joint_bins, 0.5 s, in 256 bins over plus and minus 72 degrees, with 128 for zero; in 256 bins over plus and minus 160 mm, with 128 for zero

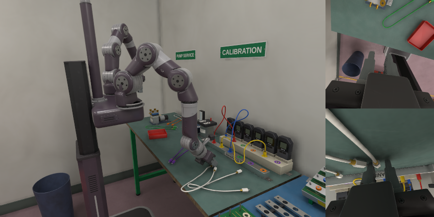R joints 44 46 72 62 124 44 0, 411 -346 21, 68 14 -71, -20 98 0, 23. L joints 42 6 23 115 0 36 -36, 295 396 304, 0 0 -100, 10 -99 0, 23. Torso joints 822. Base. Camera -150 -1020 533, 40 88 -25, 91 -42 -5

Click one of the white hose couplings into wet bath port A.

130 128 129 129 127 129 126 62 128 128 128 128 128 128 128 62 128 128 128 128
